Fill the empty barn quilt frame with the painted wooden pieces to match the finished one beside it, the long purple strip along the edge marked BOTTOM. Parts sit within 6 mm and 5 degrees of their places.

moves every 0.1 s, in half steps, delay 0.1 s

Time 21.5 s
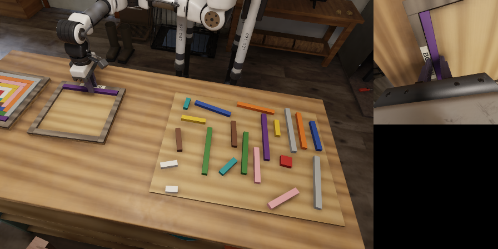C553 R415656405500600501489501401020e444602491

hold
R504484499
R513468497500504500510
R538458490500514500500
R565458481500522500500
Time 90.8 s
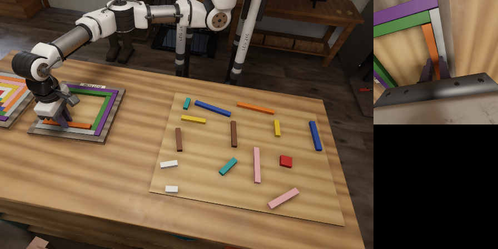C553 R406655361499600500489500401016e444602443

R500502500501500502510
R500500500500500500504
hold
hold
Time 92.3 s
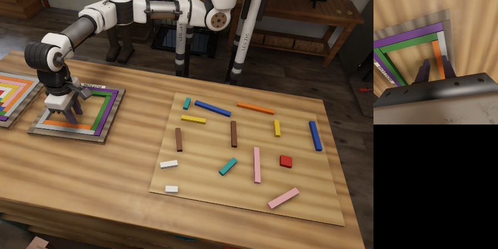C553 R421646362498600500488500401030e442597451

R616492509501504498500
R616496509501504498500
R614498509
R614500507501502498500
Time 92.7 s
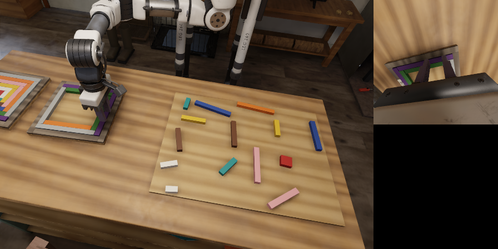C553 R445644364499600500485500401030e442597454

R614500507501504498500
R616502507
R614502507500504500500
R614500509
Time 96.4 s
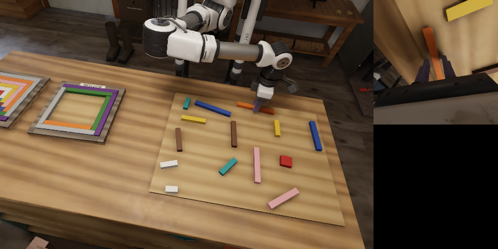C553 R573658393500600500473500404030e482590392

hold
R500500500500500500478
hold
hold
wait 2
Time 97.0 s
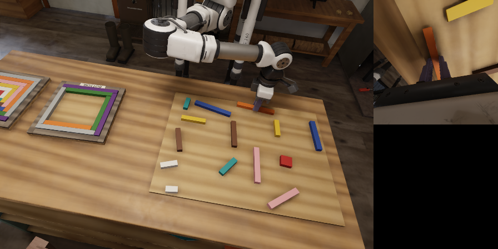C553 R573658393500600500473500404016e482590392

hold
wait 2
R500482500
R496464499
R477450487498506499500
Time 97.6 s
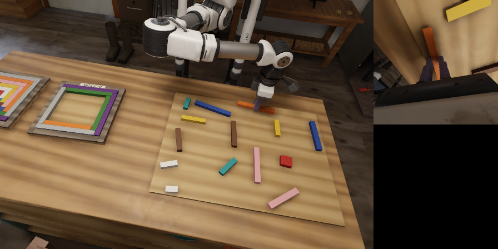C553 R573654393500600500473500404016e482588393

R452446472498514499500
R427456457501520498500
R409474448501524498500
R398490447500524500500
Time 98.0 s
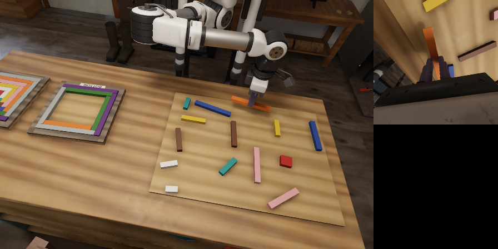C553 R559646385501600500461500408016e469586404

R395496452500524500500
R392500464500526500500
R389500474500526500500
R387500481500524500500
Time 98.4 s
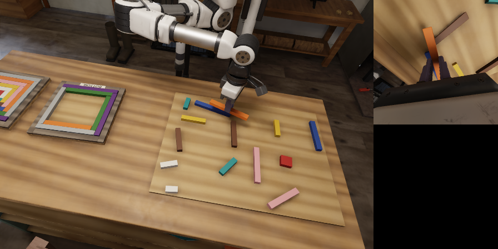C553 R537645377502600500445501417016e456587421

R385500487498524499500e451518588
R386500493498526501500
R385498497499526502500
R386498500500526500500
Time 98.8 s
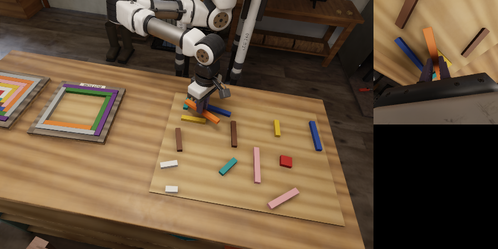C553 R513645375502600499431500428016e446590439

R385500502500526500500
R385500503500524500500
R384500505500524500500
R384500507500526500500
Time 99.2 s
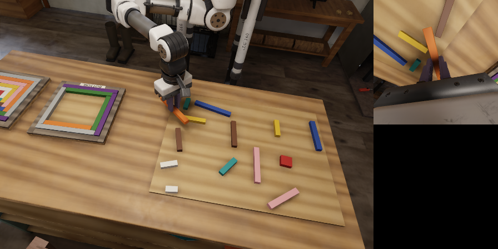C553 R488645375502600498419501442016e442592455

R386500508500526500500
R386498508498524501500
R385498510498524501500
R385500510500526500500
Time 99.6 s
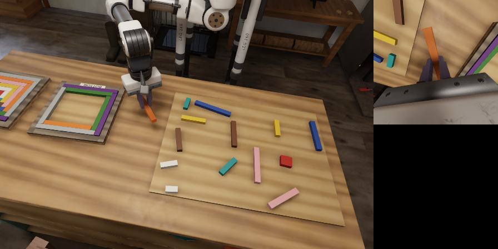C553 R464645377502600497410500457016e441593467

R385500510500526500500
R385500510500524500500
R385500510498524501500
R385500510498526501500
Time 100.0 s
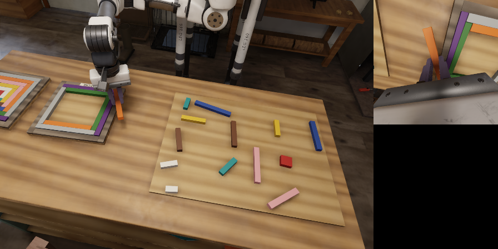C553 R440645379502600496403501474016e441594472

R385500510500526500500e499510502
R385502510500526500500
R386504508499524502500
R385506510499524502500
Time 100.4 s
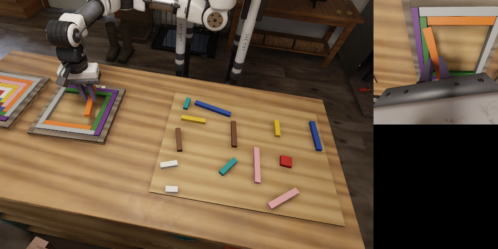C553 R416645381501600496400501493016e441595471

R388508508500524500500
R396514507498524499500
R412520505498520501500
R437524503499512502500
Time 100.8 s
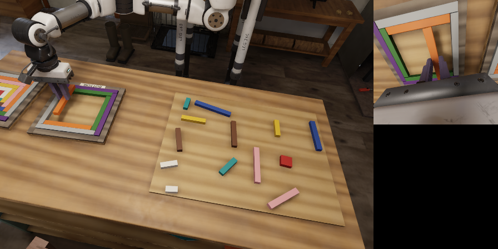C553 R394647383501600495400501509016e441597464

R465524501
R486516498
hold
R500500500
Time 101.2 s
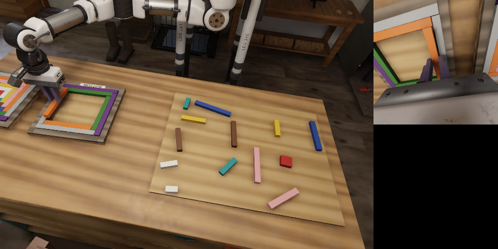C553 R389651383500600495401500511016e441599461

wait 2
R501504498
R501508498501500502500
R501510498
R500510500
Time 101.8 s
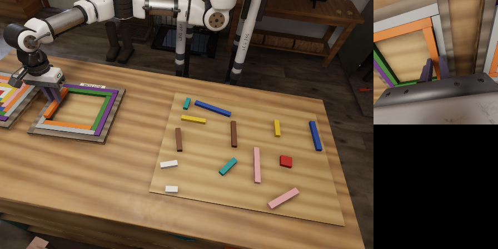C553 R389652383499600495401499511016e441599461

R499510502
R499510502
R499508502502500499500
R500508500506500500506
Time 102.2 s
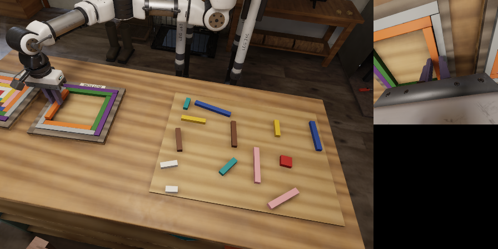C553 R389654383499600496401499511016e441600461

R500508500508500500500
R501506498506500500500
hold
R498502499502500499510
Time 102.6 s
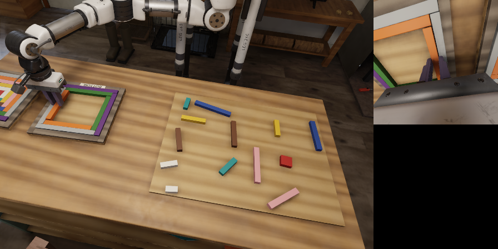C553 R389655383499600500401499511016e441600458

R498502501500500500504
R500500500500500500500
R500500500
hold
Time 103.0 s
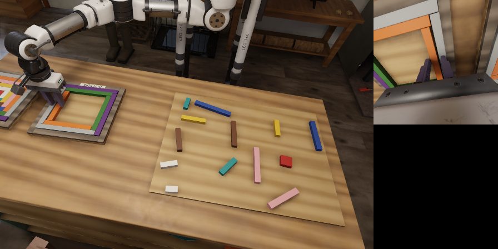C553 R389655383499600501401499511026e441600458

hold
hold
hold
R504484501
R512466501500496500510
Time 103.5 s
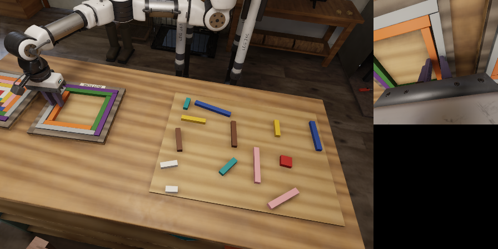C553 R389654383500600501401499511020e441599458

R539456502500488500500
R570456503500480500500
R595466503500474500500
R609478505500472500500
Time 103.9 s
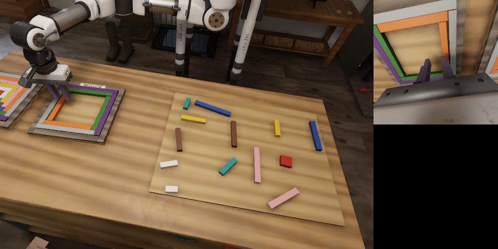C553 R402646384499600501400499498030e441595466

R614486507500470500500
R617492505500470500500
R617496505501470498500
R619500506499470498500e501506525
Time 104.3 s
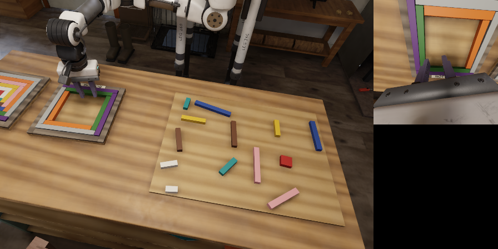C553 R426644385499600500403499477030e442593474

R619502506499468498500e500510515
R617502505501468498500
R617500503500470500500
R617502503500470500500
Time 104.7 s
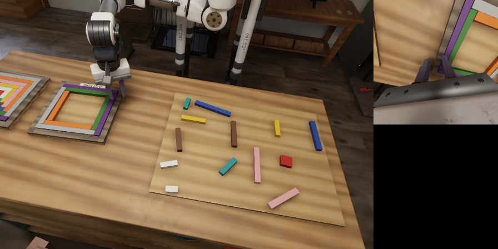C553 R450645386499600500410499456030e442593477

R617502503501470498500
R617502503501470498500
R617502505501470498500
R617502505501470498500
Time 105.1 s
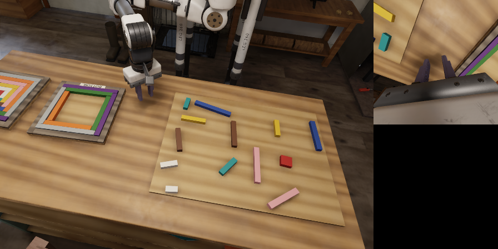C553 R475645387499600500422499438030e442592472

R617502505501470498500
R615502505500470500500
R615502505500470500500
R615504505501470498500
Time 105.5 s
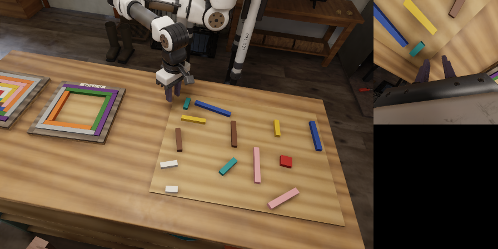C553 R499645388499600500437499422030e442590459

R617508505501470498500e515500407
R615512505501470498500e519506401
R605520504501472498500
R588526504501476498500
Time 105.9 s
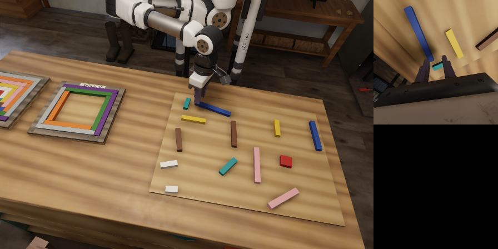C553 R523648390500600500455500411030e446591439

R560528502
R533526501498496499500
R515516500
R504506501
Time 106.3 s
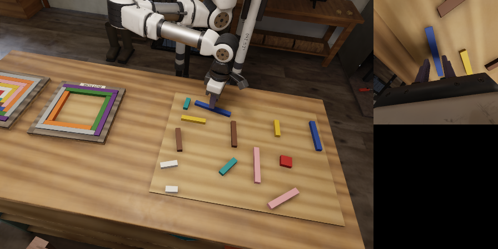C553 R531653390500600500460500408030e450592430

hold
hold
R501506498
R499514498
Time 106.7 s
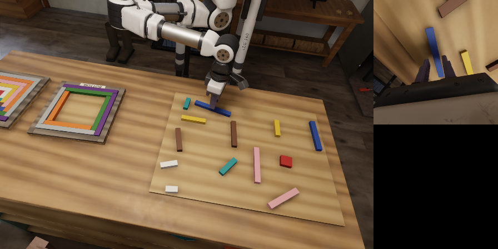C553 R531654390500600499460499408030e450592430

R499518498
R499518498
R501514498
R500510500
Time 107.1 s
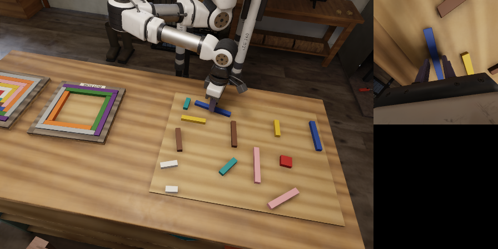C553 R531657389500600500460500408030e449594430

hold
hold
R500500500
R500500500500500500478
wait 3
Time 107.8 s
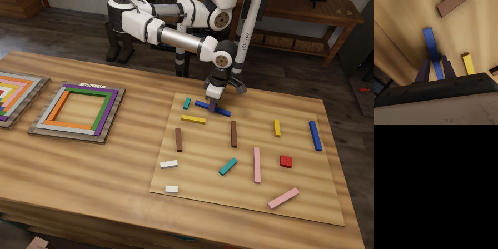C553 R531658390500600500460500408030e449594430

hold
hold
hold
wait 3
R500486500
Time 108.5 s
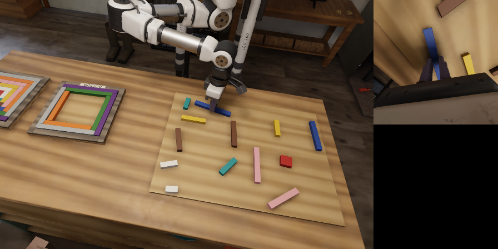C553 R531658390500600500460500408016e449594430

R496468501
R474456503500498500500
R447452504501496498500
R420460505501494498500
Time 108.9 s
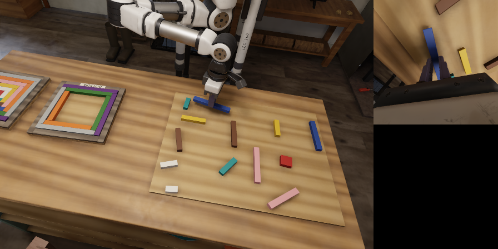C553 R526650390501600500462500408016e447591437

R403472506500494500500
R395484506500492500500
R392490508500492500500
R392494508500492500500
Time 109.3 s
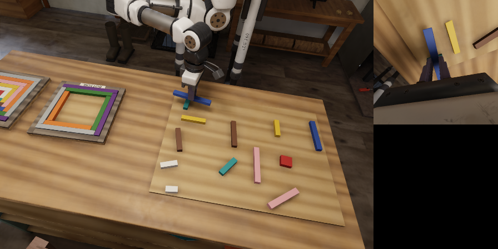C553 R505645391502600500467500406016e442594458

R392496508500492500500
R391498505500492500500
R391498505500492500500
R392500508500492500500
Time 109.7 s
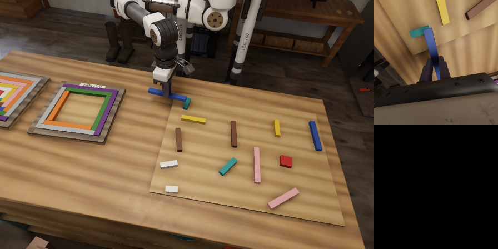C553 R482645392503600500472500404016e441598474

R392500508498492499500
R392500508498492499500
R392498508500492500500
R393498506500492500500
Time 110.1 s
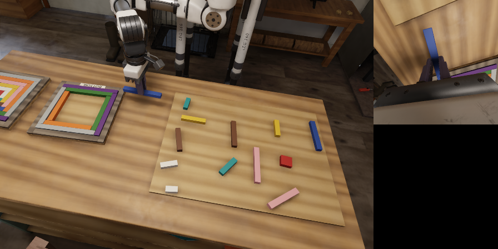C553 R459645394504600499478500403016e442600483

R393500506500492500500
R392502508500492500500
R392502508500492500500
R393504506501492498500
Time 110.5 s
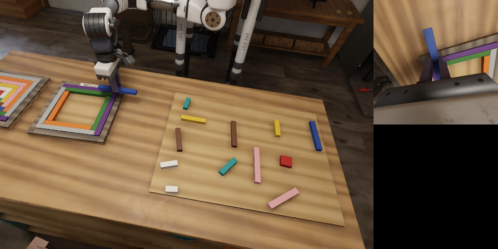C553 R437645395504600499483500401016e442601485

R395510506501492498500
R405516505498492499500
R418518502498494501500
R444520501499496502500
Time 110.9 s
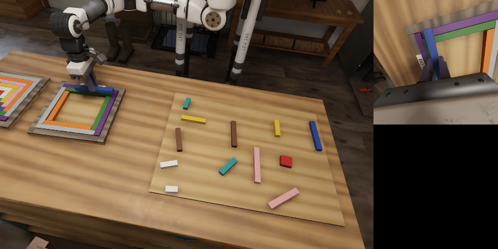C553 R417647397506600499489500401016e442602483

R469522500
R487516501
Re498510501
hold
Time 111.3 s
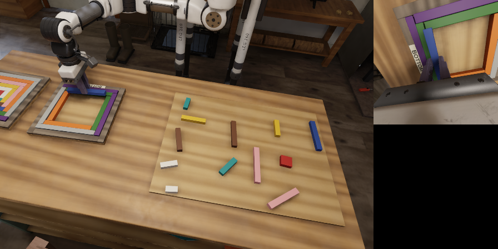C553 R412650397505600500489500401016e442604482

hold
R503502497
hold
R503504497
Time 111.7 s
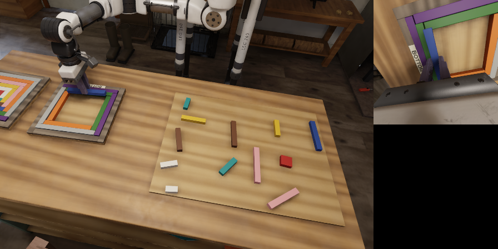C553 R413651396505600500489500401016e442604481

R501506498
R498508499
R494508500
R493510502
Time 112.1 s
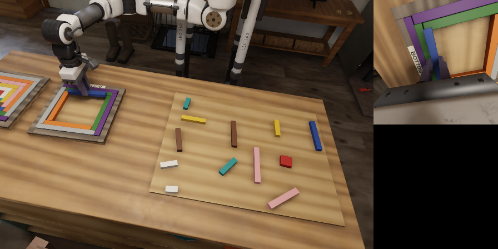C553 R412652396505600500489500401016e442605481

R494510500
R496510501501500504500
R498508499500500506506
R502508501500500506500
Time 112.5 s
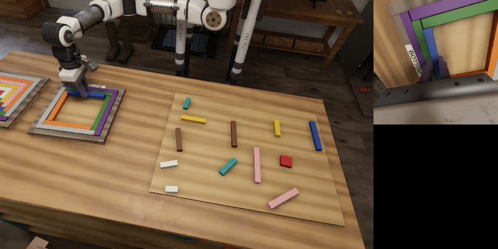C553 R411654396503600500490500401016e442606481

R504508501500500506500
R504504501501500504500
R502500501501500502510
R502500501500500500504
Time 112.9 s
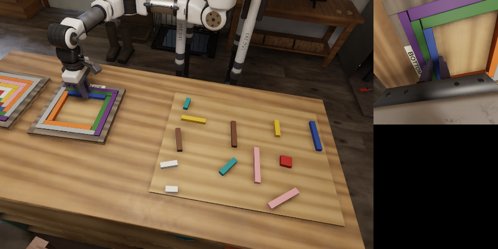C553 R412655397500600500489500401026e442606482

R500500500
hold
hold
R500500500
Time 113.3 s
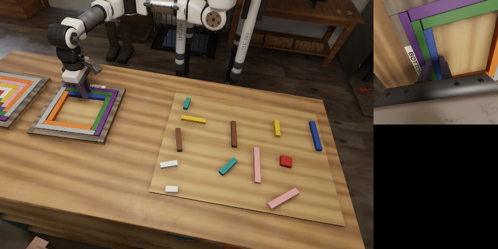C553 R412655397500600500489500401020e442606482

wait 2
R504484501
R511468499500504500510
R539458494500510500500
R569460490502516501500
R591466486502522501500
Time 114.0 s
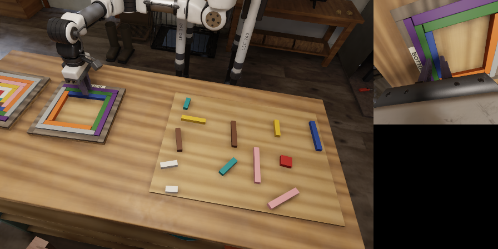C553 R417649396500600500485500401030e442602483

R604476483501524498500
R613488481501524498500e501480498
R615494480500524500500e502462494
R615496480500526500500e500466484
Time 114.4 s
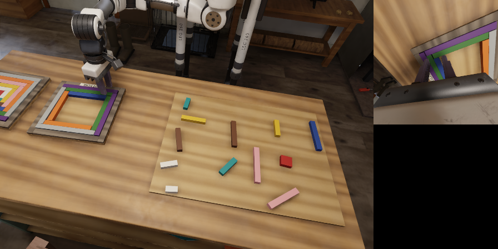C553 R439645392499600501468500405030e442597482

R615498482501526498500e498480477
R615502480501524498500
R613502481501524498500
R613502481501526498500
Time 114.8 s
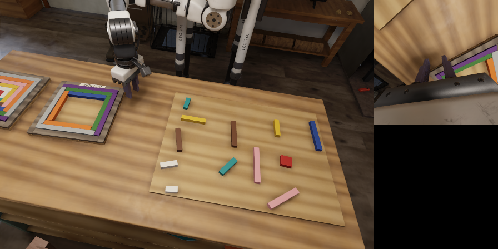C553 R463644389499600501452500412030e442593475

R615500480499526498500
R615500480500524500500
R613500481500524500500
R613502481501526498500
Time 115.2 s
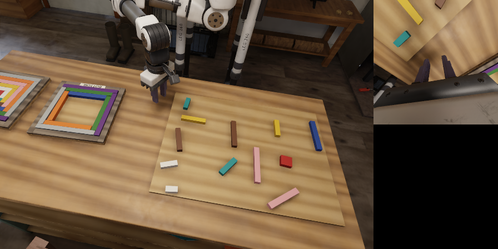C553 R487644385499600501437500422030e442588462

R613502481501526498500
R613502481500526500500
R615500482500524500500e526496397
R613500481499524498500e533504397
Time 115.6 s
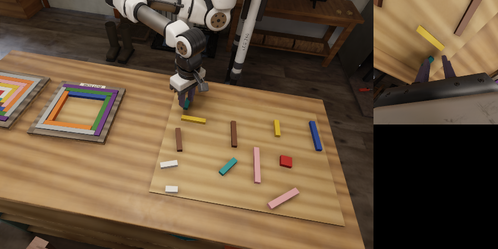C553 R511645381499600501424500436030e447584442

R614500479499526498500e543494396
R613502481500526500500e553480397
R615500482500526500500e564480397
R613500481500524500500
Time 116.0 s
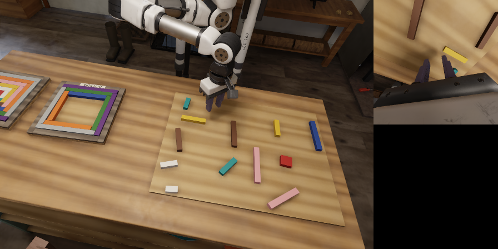C553 R535645377500600500413500450030e458581420

R613500481501524498500
R614500479501526498500
R613502481500526500500
R613502481500524500500
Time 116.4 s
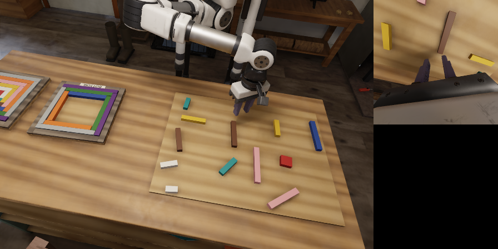C553 R558645373500600501406500467030e475578401

R615500482498524499500
R615500482498526499500
R613502481500526500500
R613502481501524498500e604508454
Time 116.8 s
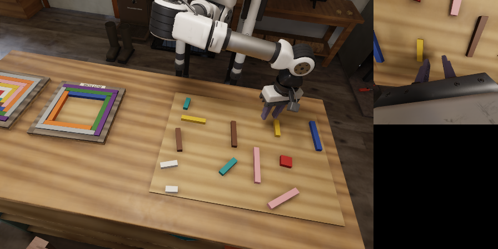C553 R582645370499600500401499484030e497576389

R613504481501524498500
R613508481500524500500
R611514481500524500500
R602520485500522500500
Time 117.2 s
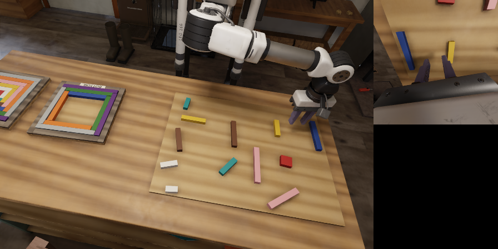C553 R606646366500600501400500502030e520578382

R587526487498520499500
R559528489498512499500
R531526494
R511518497
